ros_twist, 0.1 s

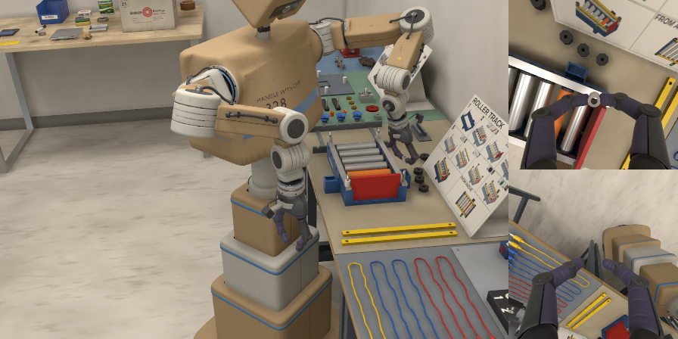R 342 -328 185, 0 0 -100, -98 18 0, 27, tips 0 -22 146, 0 21 147. L 344 276 124, 10 25 -96, 92 -39 0, 10, tips 0 15 129, 0 -12 130. Base. Camera 963 -1164 995, -57 65 -50, 77 63 -5

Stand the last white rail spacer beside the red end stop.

right_twist: {linear: {x: 0.000, y: 0.000, z: 0.000}, angular: {x: 0.00, y: 0.00, z: 0.00}}
right_gripper: {position: 0.027}
right_thumb: {thumb_x: 0.000, thumb_y: 0.000, thumb_z: 0.000}
right_index: {index_x: 0.000, index_y: 0.000, index_z: 0.000}
left_twist: {linear: {x: 0.039, y: -0.071, z: 0.000}, angular: {x: 0.01, y: 0.01, z: -0.05}}
left_gripper: {position: 0.000}
left_thumb: {thumb_x: 0.000, thumb_y: 0.000, thumb_z: 0.000}
left_index: {index_x: 0.000, index_y: 0.000, index_z: 0.000}
cmd_vel: {linear: {x: 0.000, y: 0.000}, angular: {z: 0.00}}
